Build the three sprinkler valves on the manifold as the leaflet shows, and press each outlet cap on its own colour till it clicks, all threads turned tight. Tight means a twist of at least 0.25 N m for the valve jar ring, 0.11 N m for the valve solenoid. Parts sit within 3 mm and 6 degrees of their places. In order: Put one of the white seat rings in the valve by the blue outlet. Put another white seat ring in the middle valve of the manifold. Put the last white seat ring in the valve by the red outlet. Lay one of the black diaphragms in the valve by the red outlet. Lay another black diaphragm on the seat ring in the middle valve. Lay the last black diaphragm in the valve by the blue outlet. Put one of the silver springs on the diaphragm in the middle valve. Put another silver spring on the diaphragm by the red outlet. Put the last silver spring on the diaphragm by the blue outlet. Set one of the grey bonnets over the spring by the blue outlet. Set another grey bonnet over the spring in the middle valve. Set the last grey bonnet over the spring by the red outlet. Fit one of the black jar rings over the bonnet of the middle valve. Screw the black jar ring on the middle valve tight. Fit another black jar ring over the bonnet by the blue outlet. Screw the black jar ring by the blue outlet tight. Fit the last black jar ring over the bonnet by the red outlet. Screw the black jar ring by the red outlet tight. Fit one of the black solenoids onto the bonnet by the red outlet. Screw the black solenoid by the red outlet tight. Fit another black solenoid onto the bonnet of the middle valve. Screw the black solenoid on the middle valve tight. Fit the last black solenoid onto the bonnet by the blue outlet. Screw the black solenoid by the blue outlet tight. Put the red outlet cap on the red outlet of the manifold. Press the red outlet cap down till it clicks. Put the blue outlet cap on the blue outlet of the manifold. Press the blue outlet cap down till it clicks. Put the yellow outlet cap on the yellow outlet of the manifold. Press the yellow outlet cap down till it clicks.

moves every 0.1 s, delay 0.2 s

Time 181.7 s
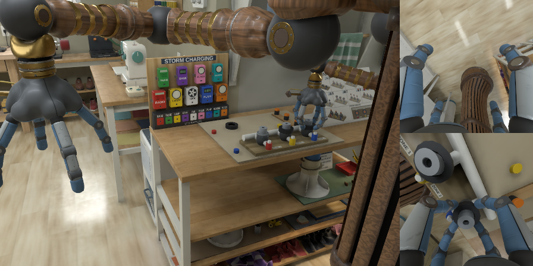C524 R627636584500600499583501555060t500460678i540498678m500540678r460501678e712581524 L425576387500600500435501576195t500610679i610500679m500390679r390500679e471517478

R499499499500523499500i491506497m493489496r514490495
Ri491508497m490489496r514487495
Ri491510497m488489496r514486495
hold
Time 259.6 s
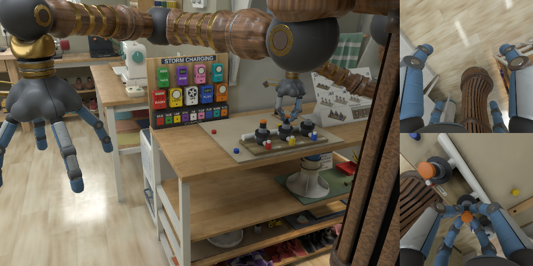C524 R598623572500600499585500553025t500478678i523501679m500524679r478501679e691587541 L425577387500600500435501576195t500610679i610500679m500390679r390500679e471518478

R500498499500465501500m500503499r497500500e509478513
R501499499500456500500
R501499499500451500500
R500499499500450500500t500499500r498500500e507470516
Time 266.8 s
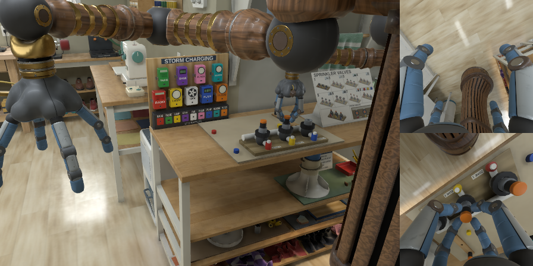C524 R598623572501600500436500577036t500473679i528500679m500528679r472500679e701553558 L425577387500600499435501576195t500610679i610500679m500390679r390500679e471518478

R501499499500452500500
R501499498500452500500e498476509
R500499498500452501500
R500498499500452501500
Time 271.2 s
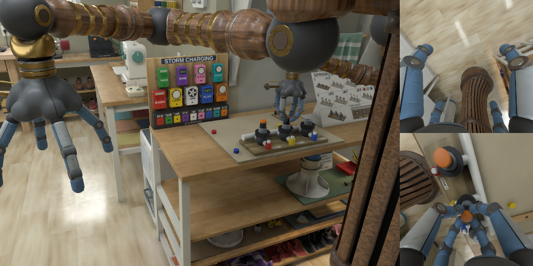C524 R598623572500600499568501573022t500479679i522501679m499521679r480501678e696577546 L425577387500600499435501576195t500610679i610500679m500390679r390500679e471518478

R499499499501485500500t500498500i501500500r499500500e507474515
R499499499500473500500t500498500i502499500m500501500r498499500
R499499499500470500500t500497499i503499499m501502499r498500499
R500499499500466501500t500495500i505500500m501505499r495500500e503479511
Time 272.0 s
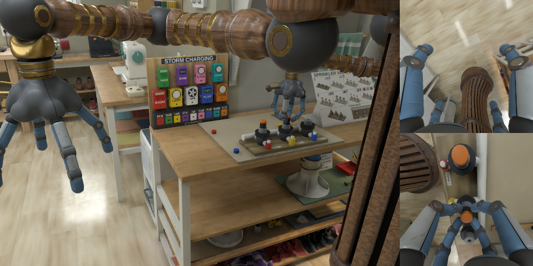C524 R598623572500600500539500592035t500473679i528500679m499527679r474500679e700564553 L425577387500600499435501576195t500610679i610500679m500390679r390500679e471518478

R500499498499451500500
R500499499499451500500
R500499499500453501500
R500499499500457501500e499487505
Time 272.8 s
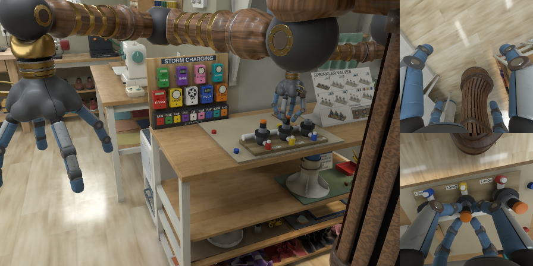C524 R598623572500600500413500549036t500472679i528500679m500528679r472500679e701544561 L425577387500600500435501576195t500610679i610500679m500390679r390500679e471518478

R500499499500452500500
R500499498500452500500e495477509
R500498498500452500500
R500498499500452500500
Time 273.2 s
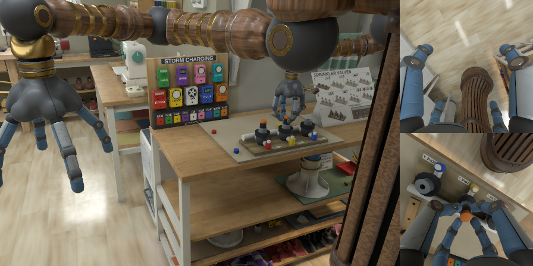C524 R598623572500600500401500487036t500472679i528500679m500527679r472500679e700536564 L425577387500600499435501576195t500610679i610500679m500390679r390500679e471518478

R500499499500452500500
R501499499500452500500e494481506
R501499499500452501500
R500499499500452501500
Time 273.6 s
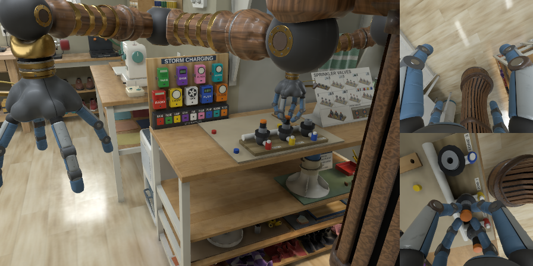C524 R598623572500600500443500418036t500472679i528500679m500527679r472500679e698526567 L425577387500600499435501576195t500610679i610500679m500390679r390500679e471518478

R500499498500452500500t500501500i499500500e492483506
R500499499500452500500t500506500i495500500m500495500r504500500
R500499499500452500500
R500499499500459500500t500506499i494500499m500495500r504500500e492484505
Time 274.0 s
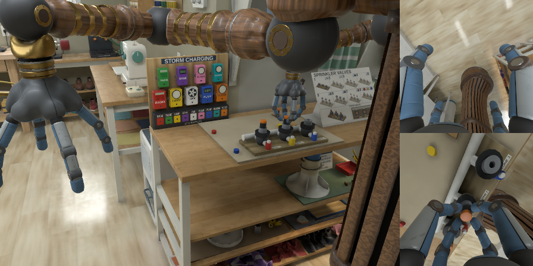C524 R598623572500600500515500401035t500472679i528500679m500527679r472500679e696518569 L425577387500600499435501576195t500610679i610500679m500390679r390500679e471518478

R501499499500477500500t500501499i497500499m500495500r505500500
Ri500499500m500495500
R500498498m501500500r505500500
Rr505500500
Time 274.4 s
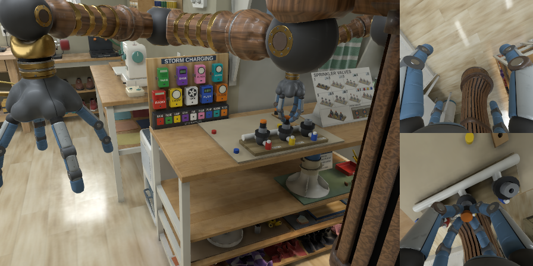C524 R598623572500600500566500425026t500478679i524501679m499523679r476500679e694511570 L425577387500600499435501576195t500610679i610500679m500390679r390500679e471518478

Ri497500499m500496498r502500499
Rt500505497i491500496m500490496r506500496
R500499499500506500500t500508496i486500493m500486494r510500494
R500499499501525500500t500508496
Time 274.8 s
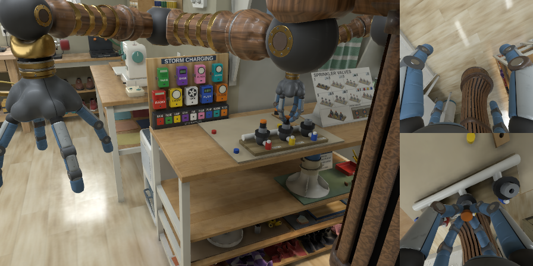C524 R598623572500600500566500425025t500477679i524500679m500522679r479500679e694511570 L425577387500600500435501576195t500610679i610500679m500390679r390500679e471518478

R500499499501541500500r510499495
R500499499500547500500t500509496i486500493m500486493r512499494
R500498499500548500500t500511495i484500492m500484492r514499492
R500498499500548500500r515500492e504517497
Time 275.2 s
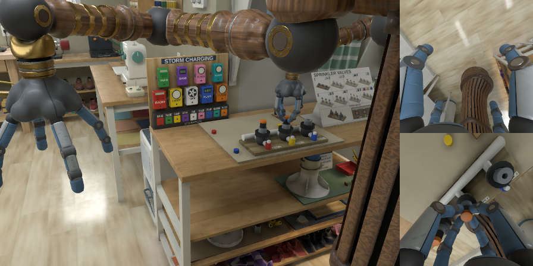C524 R598623572500600500528500404023t500478678i523500679m500520679r480500678e695515569 L425577387500600499435501576195t500610679i610500679m500390679r390500679e471518478

R501499499501548500500i484500491m501484491
R501499498501548500500
R501498498500549500500e501518497
R501498498500549500500
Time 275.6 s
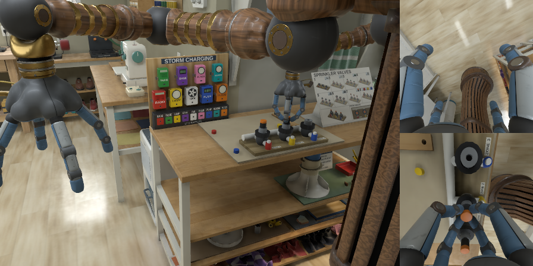C524 R598624572500600500464500407022t500478679i522500679m500520679r480500678e698524567 L425576387500600499435501576195t500610679i610500679m500390679r390500679e471517478

R500498498500548500500
R500498497500548500500
R501498497500548500500e499519496
R500498497499548500500
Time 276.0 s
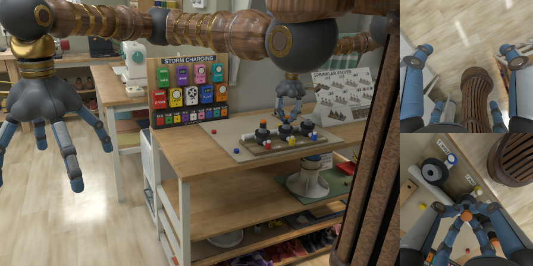C524 R598624572500600501410500457022t500478679i522500678m500520679r480500678e700532565 L425577387500600499435501576195t500610679i610500679m500390679r390500679e471518478

R500498497499548500500
R500498497500548500500
R500498496500548500500e498522494
R500498496500548500500e496520495
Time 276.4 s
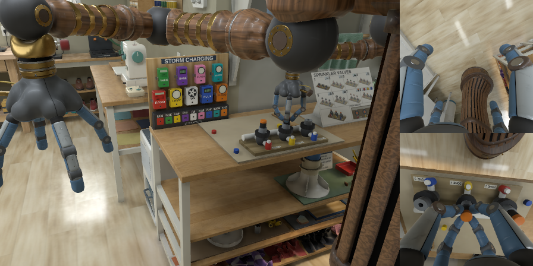C524 R598624573500600500408500539022t500478679i522500678m499520679r480500678e701542561 L425577387500600499435501576195t500610679i610500679m500390679r390500679e471518478

R499498497500548500500i485499492m503483491r515498492
R499498497500548500500
R499498497500548500500
R498498497500549500500e493526492
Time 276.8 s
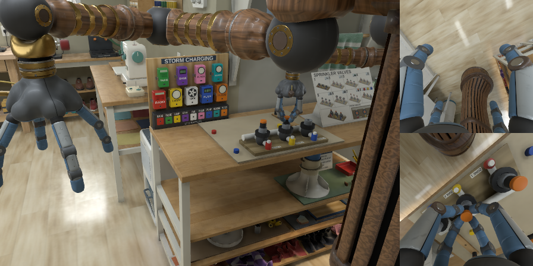C524 R598624573500600500459500591022t500478678i522500678m500520679r480500678e701552558 L425577387500600499435501576195t500610679i610500679m500390679r390500679e471518478

R498498497500550500500i484502492m499483491r514496492
R498498497500550500500
R498498497500544501500i485506492m495483491r514492492e493525489
R499498498500525500500i486509493m492483491r514488492
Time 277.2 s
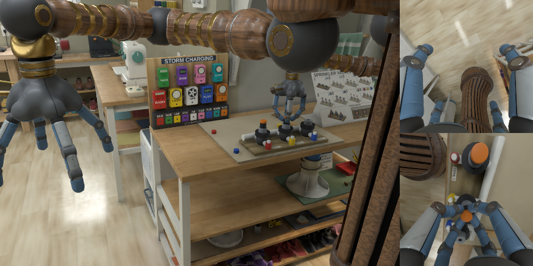C524 R598624572501600500533500594022t500478678i522496678m505520679r481504678e700565553 L425576387500600499435501576195t500610679i610500679m500390679r390500679e471518478

R499498497500508500500i487511493m490483491r514484492
Ri487513493m488484491
hold
Rt500507497i492504496m496489495r510495495
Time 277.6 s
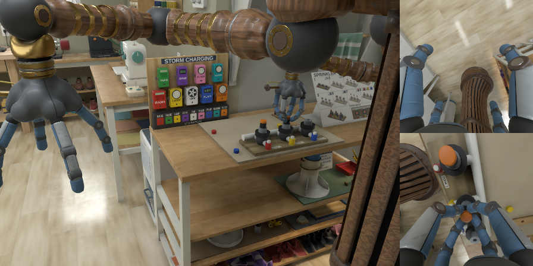C524 R598624572500600499561500579021t500479678i520495678m507519678r480505678e698571549 L425577387500600499435501576195t500610679i610500679m500390679r390500679e471518478

Rt500502499i498501499m498497499r503498499e499493506
Rt500499500i501499500m500501500r500501500e500489508
Rt500498500i501499500m499501500r499500500
Rt500498499i502499499m499501499r498499499
Rt500497499i502500499m499502499r498499499
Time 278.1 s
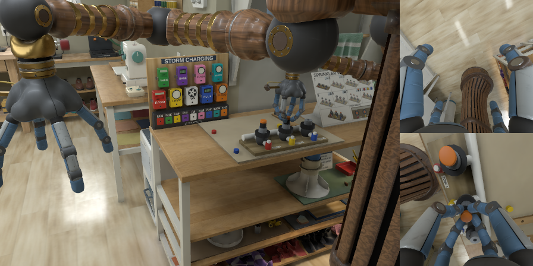C524 R598624572500600500561500579023t500478679i522496678m508520679r479506679e699569551 L425577387500600499435501576195t500610679i610500679m500390679r390500679e471518478

Rt500495500i505501500m497507499r494497500
Ri505503501m495507500r494496501
Ri504504501m494506500r495496501
Rm496502501
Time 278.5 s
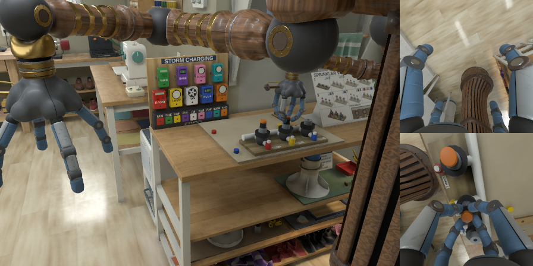C524 R598624572500600499561500579031t500474678i524495677m507525678r476505678e699569551 L425577387500600500435501576195t500610679i610500679m500390679r390500679e471518478

Rr499498500
R500498499i501501500m499499500r500499500e500492505
R500496499e501486508
R500492499e501484509
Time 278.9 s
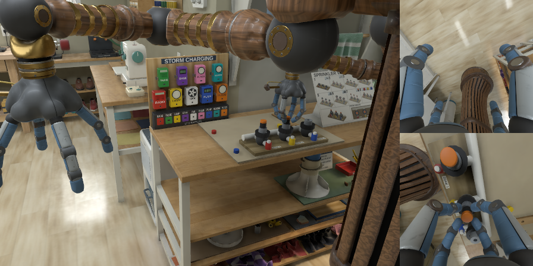C524 R598624572500600499561501579038t500472678i528499678m501530679r471501679e699569551 L425577387500600500435501576195t500610679i610500679m500390679r390500679e471518478

R501487501500498500500t500499501e501482510
R501480506500491500500t500499500e500479512
R502479514500483500500t500499500e499478512
R505488530500477500500e499478511
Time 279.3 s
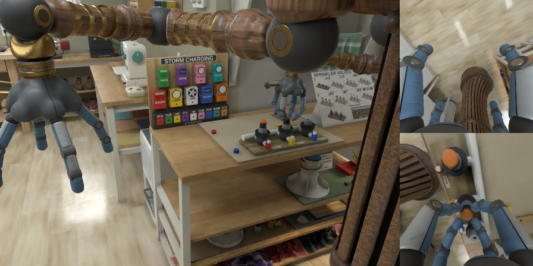C524 R598620572500600500560500580038t500472679i529499678m501529679r471500679e700561554 L425577387500600499435501576195t500610679i610500679m500390679r390500679e471518478

R507499544500473500500e498480511
R507507549500471500500e496483511
R508511548500471500500e494486510
R508513547501471500500e492489510
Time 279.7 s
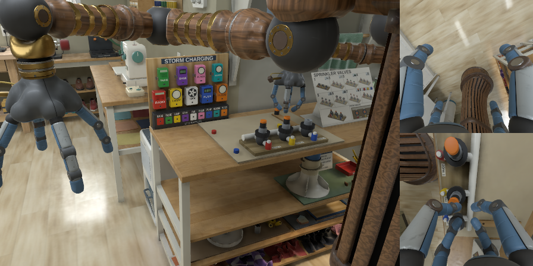C524 R600616585500600499530500595039t500471679i529500678m500529679r471500679e700552559 L425577387500600500435501576195t500610679i610500679m500390679r390500679e471518478

R507514546501470501500e489491511
R507515546501470501500e487493511
R507515547501471500500e484494512
R507515547502471500500e481496513
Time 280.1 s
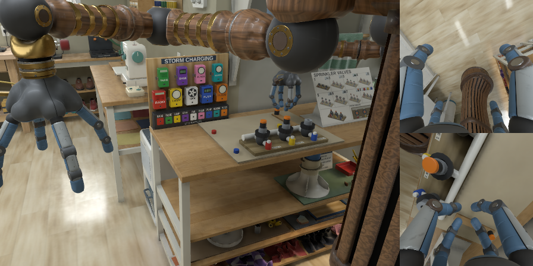C524 R603622607500600498485502599039t500471679i529500678m500529679r471500679e697546563 L425577387500600499435501576195t500610679i610500679m500390679r390500679e471518478

R506515546502471500500e480497513
R507515546501471500500e476499514
R507515546501471500500e474499514
R507513547502471500500e472497514
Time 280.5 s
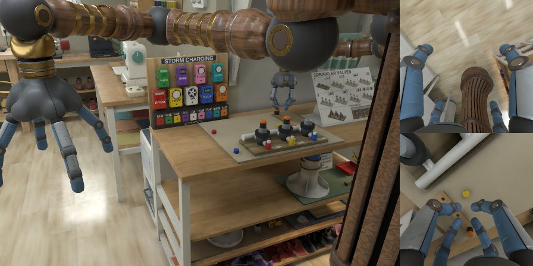C524 R605628626500600499448501585039t500471679i529500678m500529679r471500679e689544569 L425577387500600499435501576195t500610679i610500679m500390679r390500679e471518478

R507511545502471500500
R506508537502471500500
R504506528501472500500
R503502520502475500500
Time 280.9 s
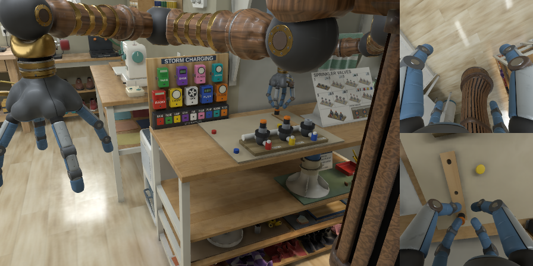C524 R609635650500600499413501549039t500471679i529500678m500529679r471500679e677543575 L425577387500600499435501576195t500610679i610500679m500390679r390500679e471518478

R502500512502480500500
R501499506501487499500
R500499502501492499500e491497504
hold
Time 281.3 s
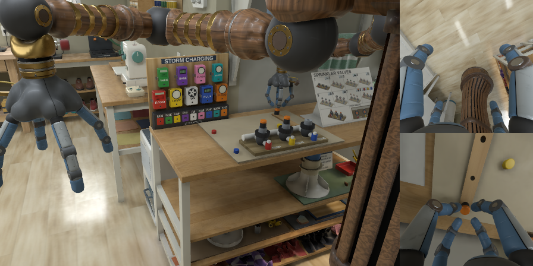C524 R610637661500600500401500513039t500471679i529500678m500529679r471500679e670543577 L425577387500600499435501576195t500610679i610500679m500390679r390500679e471518478

hold
hold
hold
hold
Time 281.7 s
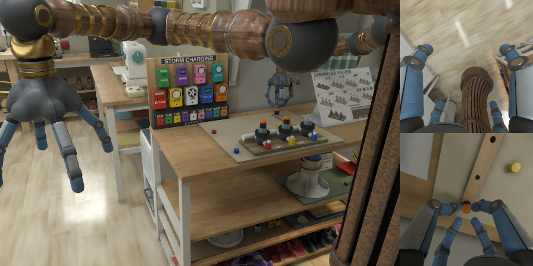C524 R610637662501600500400501506039t500471679i529500678m500529679r471500679e669542578 L425577387500600499435501576195t500610679i610500679m500390679r390500679e471518478

R500505498
R499512498
R499516498
R500516498t500503500i498500500m500497500r503500500
R500512498t500505500i496500500m500495500r505500500
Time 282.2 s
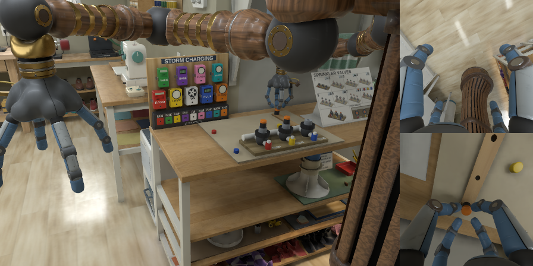C524 R610639661501600500400501506039t500471679i529500678m500529679r471500679e668544578 L425577387500600500435501576195t500610679i610500679m500390679r390500679e471518478

R500506499r506500500
R500501499t500505500i496500500m500495500r506500500
Rt500505500i496500500m500495500r506500500
Rt500505500i496500500m500495500r506500499
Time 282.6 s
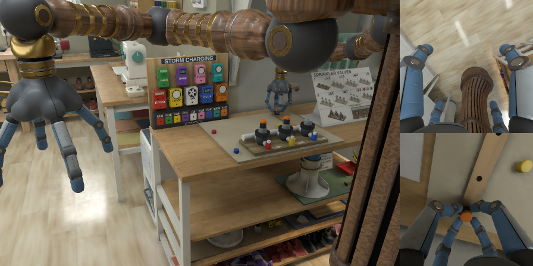C524 R610646661501600500400501506032t500474679i527500679m500526679r474500679e666547577 L425577387500600499435501576195t500610679i610500679m500390679r390500679e471518478

Rt500500499i496500500m500499500r501500499
Rt500502499i498500499m499496498r505500498
Rt500506497i493500496m499490495r510500495
Rt500509497i490501495m500488494r513500494
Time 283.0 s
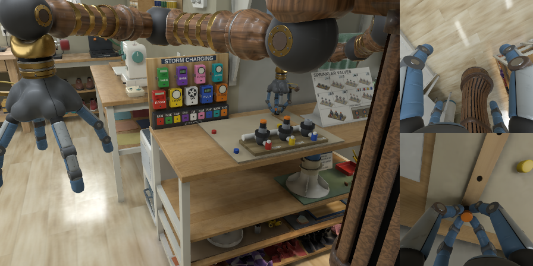C524 R610646661501600500400501506025t500478679i523500679m501523680r478500680e666547577 L425577387500600499435501576195t500610679i610500679m500390679r390500679e471518478

R500495498t500508496
R500490497500498500500
R501485494500490500500e504490501
R502482489500480500500
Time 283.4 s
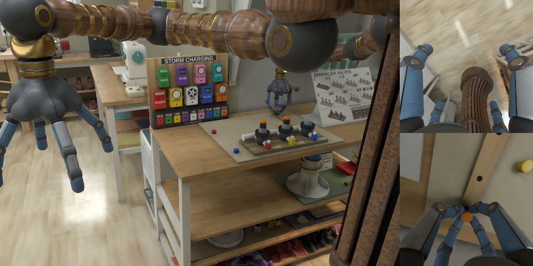C524 R610646661501600500400501506023t500479679i522500679m501522679r480501679e667547577 L425577387500600499435501576195t500610679i610500679m500390679r390500679e471518478

R505480478500471500500i490500495m499488494r512499494
R507479467500464501500t500508496i488500494m499486493r514499493
R509478458499461500500t500509495i487500493m499485492r515499492e535487488
R510477452499461500500t500510495i486500493m499484492r516499492e535484487
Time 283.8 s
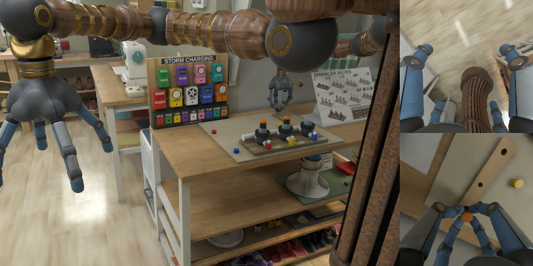C524 R611639656501600501403501478023t500479679i522500679m501522679r480501679e674543576 L425577387500600499435501576195t500610679i610500679m500390679r390500679e471518478

R510478450499461500500e536483484
R510479449499461500500e534483483
R510480448499461500500e530485483
R511481448498461500500e529483482
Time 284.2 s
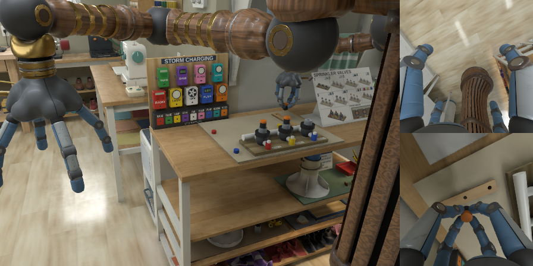C524 R615629637500600502433501426022t500479679i522499678m501521679r480500679e693536569 L425577387500600500435501576195t500610679i610500679m500390679r390500679e471518478

R511484447498461500500e526485482
R511485447499462500500e525485481
R511487447499462500500e523485481
R511489448499461500500e521486481
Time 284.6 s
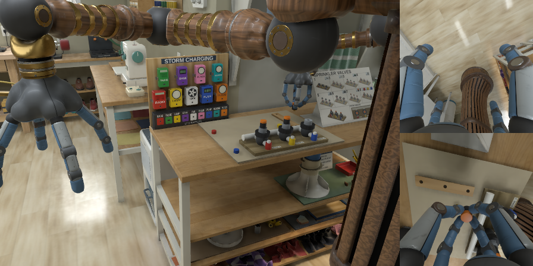C524 R620622614500600501487501401022t500479679i522499678m501521679r480500679e707528560 L425577387500600499435501576195t500610679i610500679m500390679r390500679e471518478

R509493454498461500500e516486485
R507497463498462500500
R505500474499466500500
R503501483499472500500
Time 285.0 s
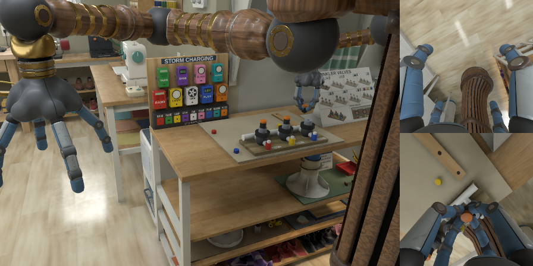C524 R624618594500600501538502408022t500479679i522499678m501521679r480500679e718521550 L425577387500600500435501576195t500610679i610500679m500390679r390500679e471518478

R502500490499480500500
R501499494500488500500
R501499497500495500500
Rt500508496i489500494m499487493r513500493
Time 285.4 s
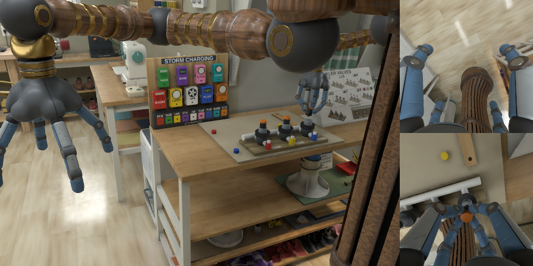C524 R627618584499600500579500438022t500479679i522499678m501521679r480500679e721518548 L425577387500600499435501576195t500610679i610500679m500390679r390500679e471518478

Rt500507497i491500496m499489495r511500495
Ri491500495
Rr511500494
Rt500507496
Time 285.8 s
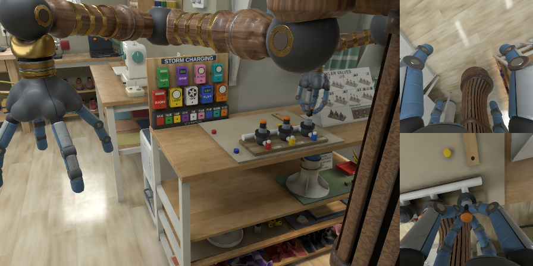C524 R627618583499600500581500442022t500479679i522499678m501521679r480500679e721518547 L425577387500600499435501576195t500610679i610500679m500390679r390500679e471518478

hold
hold
R500503498
R499508498
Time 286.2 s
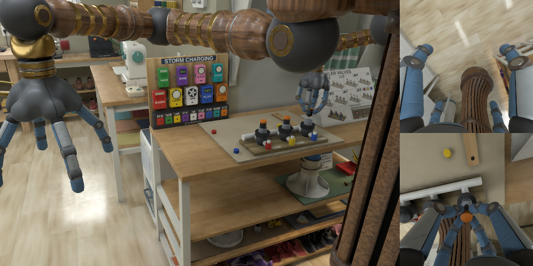C524 R627618583499600500581500442023t500479679i522499678m501521679r480500679e721518547 L425577387500600499435501576195t500610679i610500679m500390679r390500679e471518478

R499508499
R500506499
R500504499
R500502499
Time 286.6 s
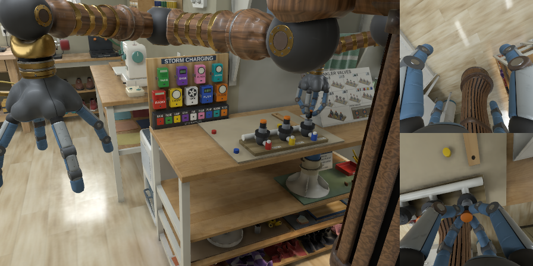C524 R627621583499600500581500442023t500479679i522499678m501521679r480500679e720520548 L425577387500600499435501576195t500610679i610500679m500390679r390500679e471518478

hold
R500499498i490500495m499488493r512499494
Rm499488494r511499495
Rm499489494
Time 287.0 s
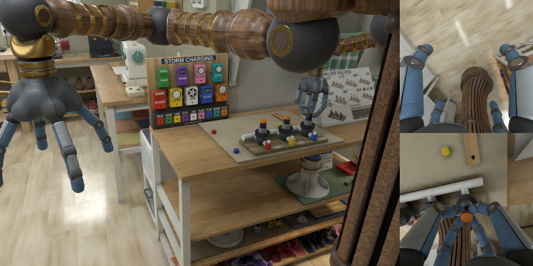C524 R627622583499600500581500442023t500479678i522499678m501521679r480500679e720521548 L425577387500600499435501576195t500610679i610500679m500390679r390500679e471518478

R499499499500503500500
R499499499500520500500t500508496i489501495m499487494r512499494
R500499499500539500500t500509496i487501494m499486493r514499493
R500499498500547500500t500510495i486500493m499484491r515499492e500514498
R499499498500548499500
